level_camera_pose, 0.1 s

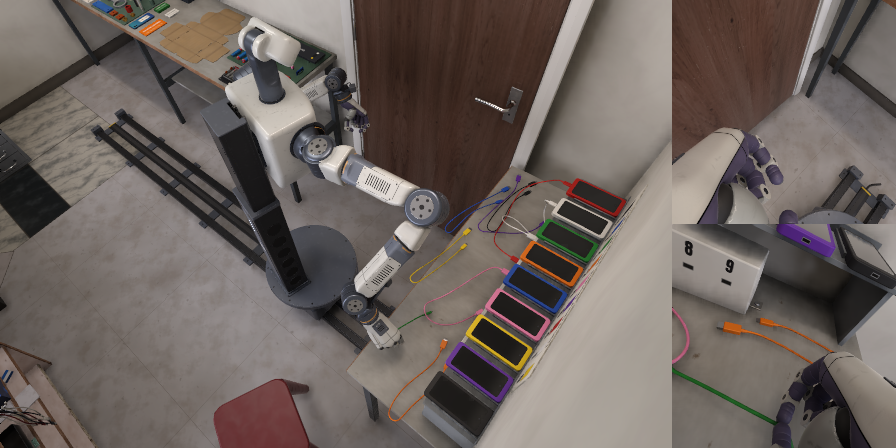R 43 1286 416, 16 98 13, 61 0 -79, 0, tips 18 36 107, 20 49 107, 7 44 66, -10 42 59, -21 40 53. L -49 1238 1228, -17 74 -65, -83 -46 -31, 14, tips 17 -26 106, 17 -67 108, 7 -43 74, -10 -40 66, -21 -39 60. Base. Camera 2104, -9 84 54, 99 10 0
R511822354516598513561500421000t500500500i500500500m500500500r500500500l500500500 L488809557483574435417454469014t500500500i500500500m500500500r500500500l500500500 B500500500

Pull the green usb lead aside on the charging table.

R509821352516598513561500421000t500504498i500497499l501499500 L488809557483574435417454469015t500501501l501500499
